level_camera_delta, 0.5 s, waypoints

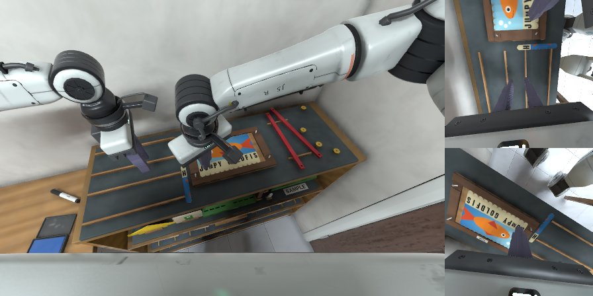R -50 418 245, -4 99 16, -79 7 -61, 0. L -221 405 242, 0 100 1, 37 0 -93, 30. Base. Head 0 54. Camera 487, 0 81 58, 100 0 0

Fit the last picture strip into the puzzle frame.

R437514474501542509500 L454495488500469500500 B500500500 E499500
